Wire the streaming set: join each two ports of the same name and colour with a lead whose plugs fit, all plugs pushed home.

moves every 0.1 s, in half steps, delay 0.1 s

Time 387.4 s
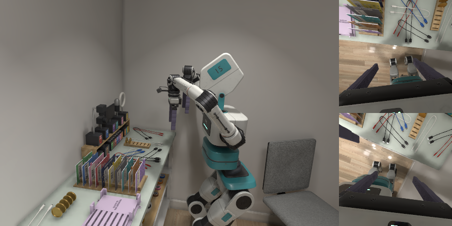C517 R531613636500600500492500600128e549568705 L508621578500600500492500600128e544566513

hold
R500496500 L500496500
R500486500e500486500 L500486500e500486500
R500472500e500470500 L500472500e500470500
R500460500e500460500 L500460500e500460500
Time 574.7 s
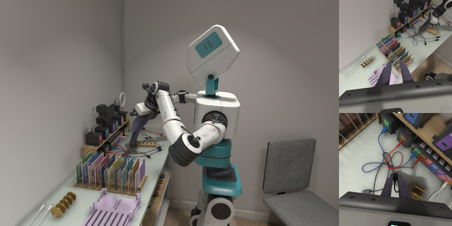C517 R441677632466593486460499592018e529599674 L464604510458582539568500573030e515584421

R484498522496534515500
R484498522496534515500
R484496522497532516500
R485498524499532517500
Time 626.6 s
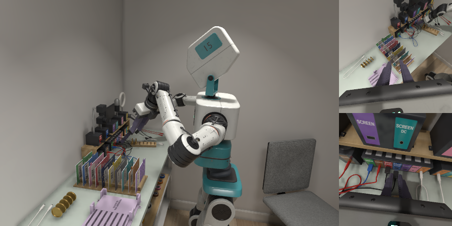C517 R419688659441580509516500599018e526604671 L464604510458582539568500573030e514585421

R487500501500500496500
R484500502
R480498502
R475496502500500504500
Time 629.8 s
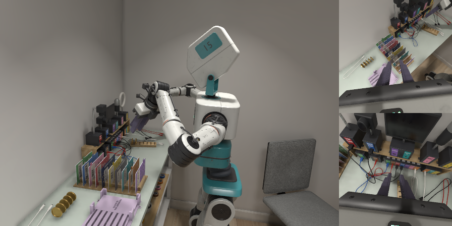C517 R439646646445583505508499600030e541587680 L464604510458582539568500573030e515585421

R536416452499494497500
R537422449500494496500e501468498
R540432443500494496500
R535464443499494497500
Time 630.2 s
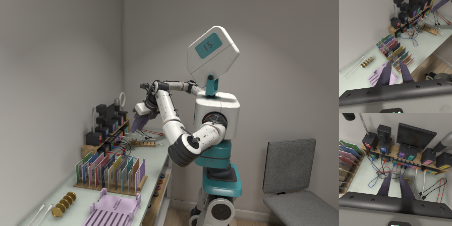C517 R449626634446584502503499600030e542580680 L464604510458582539568500573030e515584421

R529498452499494497500
R520522469
R509528484
R502520494
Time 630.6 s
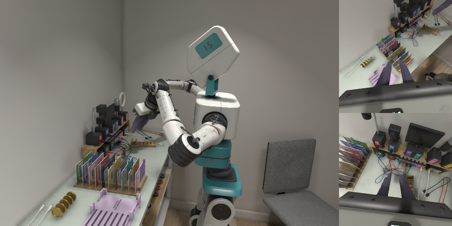C517 R454628626447585501501500600030e541580680 L464604510458582539568500573030e515584421

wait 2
R500500500
B499500499
B493500490
B481500473
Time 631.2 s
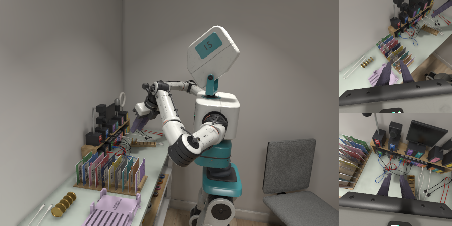C517 R454629626447585500501500600030e541580680 L464604510458582539568500573030e515584421

R506498502 L504498502 B469501456
B462502445
L504498502 B460502442
B464502448
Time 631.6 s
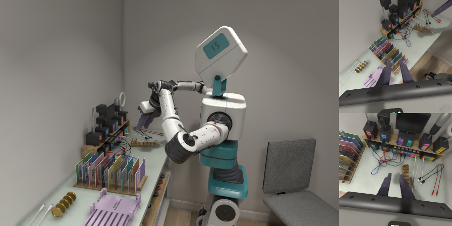C517 R481629640448585508515500599030e580580680 L473604523464582545578500563030e511584429

B473501460
B485501478
B497500491
R494504499 L494502498 B507500489
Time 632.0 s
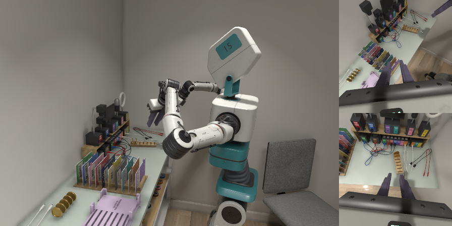C517 R501629646448585513525500597030e598580677 L482604531468582548584500554030e509584433

B514500476
B519500461
R501500503 L500500504 B523499449
B527498440
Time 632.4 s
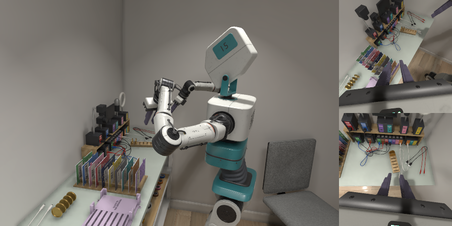C517 R504629657450585518533500594030e606580679 L475604544473582551588500547030e491584447

R501500503 B530498433
L499502502 B532498429
B533498427
B533497428
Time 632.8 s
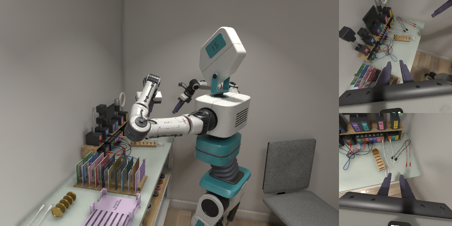C517 R516629678454585526550500587030e619580681 L467604571483582555595500530030e468584469

B531498431
B529498436
L501498498 B525499444
B520499455
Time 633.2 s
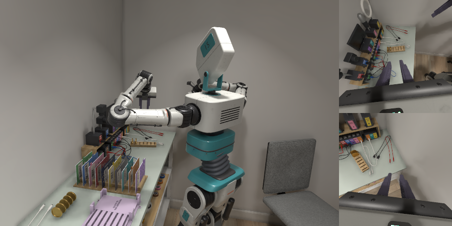C517 R535629698461585535567500574030e636580679 L465604605495582557600500509030e443584505

B515499467
R499498497 B509499480
L499500497
R497500497 L498500495 B500500505
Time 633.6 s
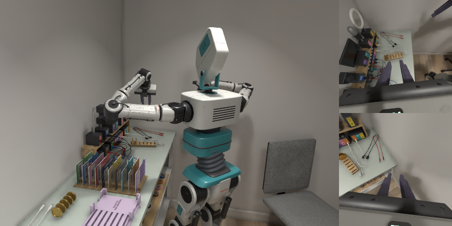C517 R546629707465585539575500567030e645580677 L466604622501582557600500498030e434584525

B500501516
L500500500 B500501525
R497500501 B500500534
L501500498 B500500543
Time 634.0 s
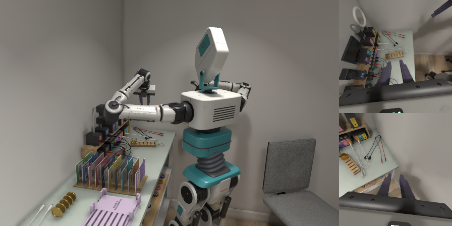C517 R538629705463585537571500570030e636580683 L463604616498582557600500504030e437584515

B500500551
R498500499 B500500558
L498500499 B500500565
B500500570
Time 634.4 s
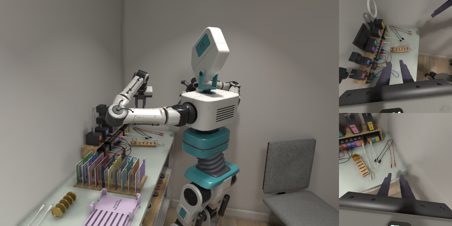C517 R515629698457585531558500581030e614580693 L456604598488582556598500520030e448585493

B500500574
R498500499 B500500577
B500500578
L501500498 B500500579
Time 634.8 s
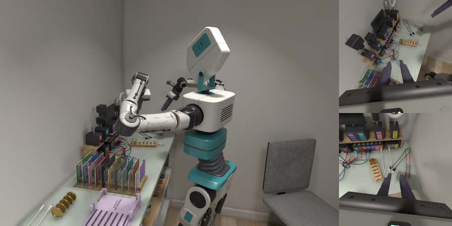C517 R489629685452585522541500591030e590580699 L451604575477582553592500539030e463585473

B500500578
B500500576
B500500573
B500499568
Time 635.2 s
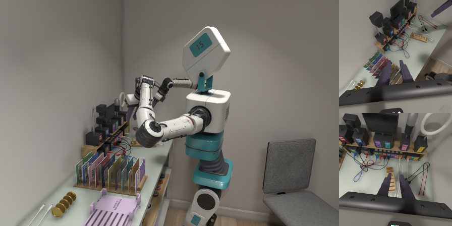C517 R462629663448585510518500598030e557580701 L452604547465582546580500560030e488585451

B500499562
L499500502 B500500556
R502500501 B500501548
B500500540
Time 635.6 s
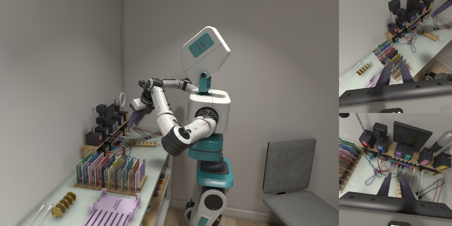C517 R445629641447585499499500600030e531580697 L458604525457582538567500574030e511585438

R501498503 B500500531
L500500504 B500500522
B500500512
R499500502
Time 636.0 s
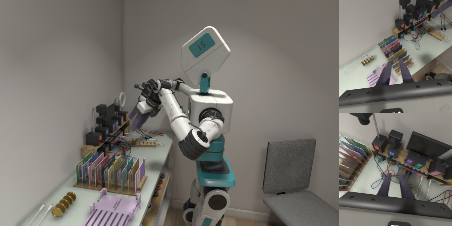C517 R438629629448585494489500599030e518580692 L462604514453582534559500581030e524585433

R501502503
hold
hold
hold
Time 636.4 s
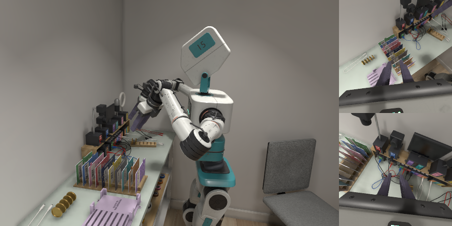C517 R438629628448585494488500599030e518580692 L463604514453582533558500581030e525584433

R504502506501506498500
R507504514500512496500
R512508523499520491500
R516512533501528487500
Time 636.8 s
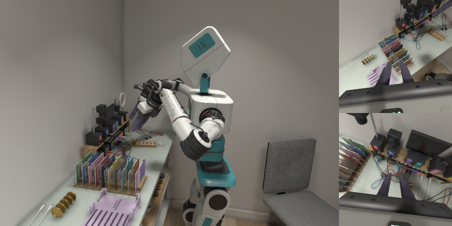C517 R439630630449586497494500600030e518580692 L463604514453582533558500581030e525584433

R519512537500532485500
R521512537497534486500
R521514537497534486500
R521516537497534486500
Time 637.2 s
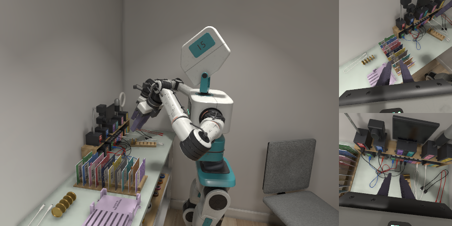C517 R443633638459591507519501598030e517580692 L463604514453582533558500581030e525584433

R522514535497534486500
R522514535497534488500
R522514535494534489500
R522514535494534489500
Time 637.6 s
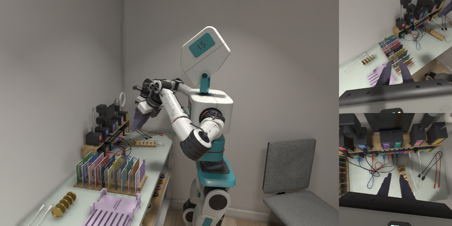C517 R448636646472595514544500590030e517580692 L463604514453582533558500581030e525584433

R520514535494534489500e512498507
R523514534493534491500
R521514533494536493500
R521516533494536493500
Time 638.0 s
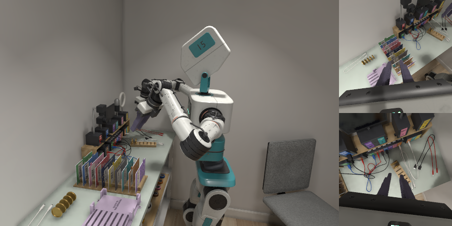C517 R453639654483597514566501575030e520581694 L463604514453582533558500581030e525584433

R520514535494534493500
R520514535493534495500
R521516533493536495500
R520516535495536496500
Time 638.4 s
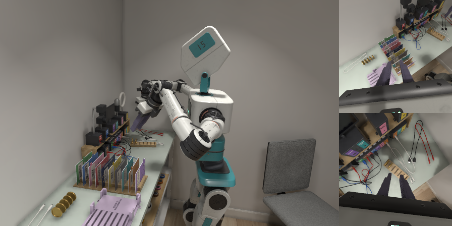C517 R458643662492599513586500552030e525583696 L463604514453582533558500581030e525584433

R518516534496536498500
R518516534496536498500
R520516535496536498500
R520516535498536499500
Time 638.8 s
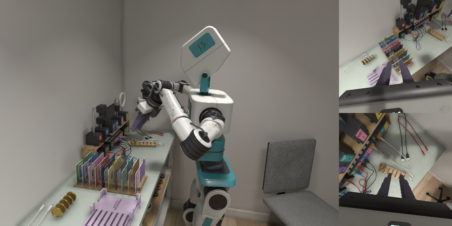C517 R462646669496599512596500529030e529585698 L463604514453582533558500581030e525584433

R518518534498536499500
R518518534500536500500
R518518534502536501500
R517518536503536499500
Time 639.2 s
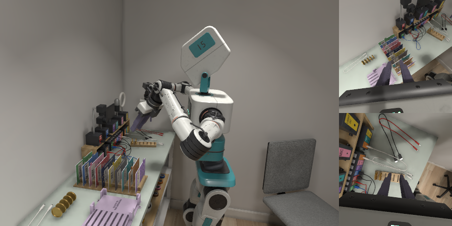C517 R466650677500599511600500502030e534587700 L463604514453582533558500581030e525584433

R517518536503536499500
R520518535504536500500
R520518535507536499500
R518518534507536499500
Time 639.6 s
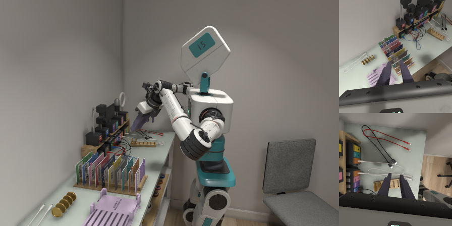C517 R470654684504599514597500474030e538588701 L463604514453582533558500581030e525584433

R518520534508536497500
R520520535509536495500
R519518532509534495500
R519520532509534495500
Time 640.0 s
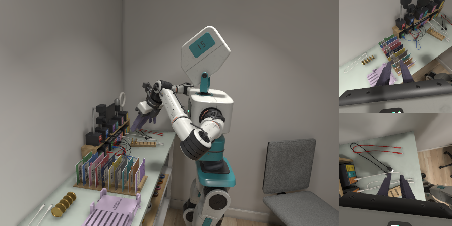C517 R474658692511598518586500448030e539589701 L463604514453582533558500581030e525584433

R519522532508534492500
R519520532508534492500e490496498 Le502500501
R518520529509534493500
R518520529510534491500
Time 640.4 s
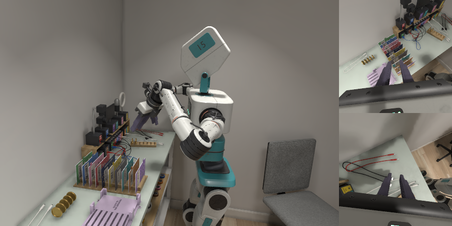C517 R479663700522596519566500425030e537589701 L463604514453582533558500581030e525584433

R520522528509534489500
R519522526507534488500
R519524526507534488500
R518524525507532488500
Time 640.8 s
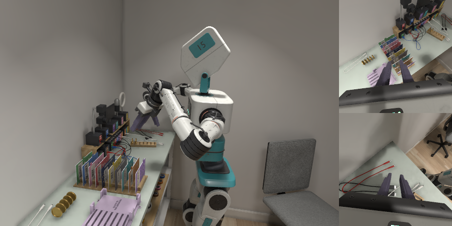C517 R483668705534592518547500412030e534590700 L463604514453582533558500581030e525584433

R517524522506532487500
R517524520504534486500
R517528520504532486500
R515532520504532485500
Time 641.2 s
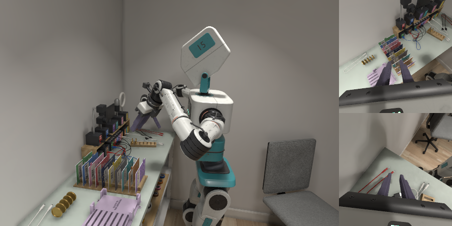C517 R487673710547587511523499403030e527592697 L463604514453582533558500581030e525584433

R515546520504528486500
R515556522502522490500
R510550517501514494500
R504538511501506498500
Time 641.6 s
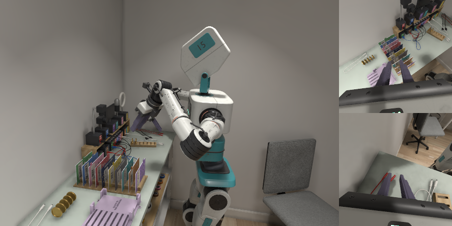C517 R490684715557582502503500400030e518598693 L463604514453582533558500581030e525584433

R502520505
hold
hold
hold
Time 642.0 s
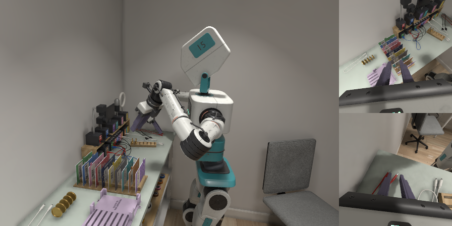C517 R491688716557582501502500400030e516601691 L463604514453582533558500581030e525584433

R500502500
R502506501
R502508501
R502508501
R502508501500502500500
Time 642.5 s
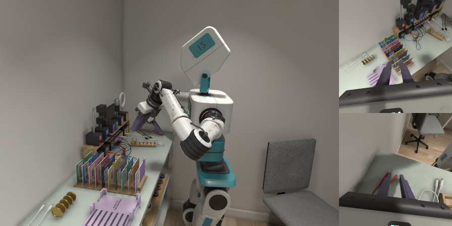C517 R491689716557582501502500400030e516602691 L463604514453582533558500581030e525584433

R502508501
R500508500
R500508500
R500506500
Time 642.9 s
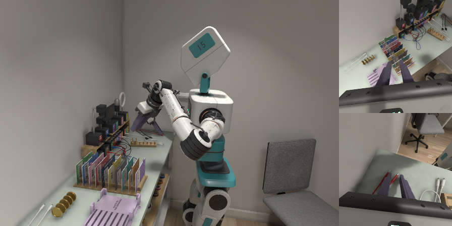C517 R491691716557582501501500400030e515603691 L463604514453582533558500581030e525584433

R500506500
R500506500
R500508500
R500508500
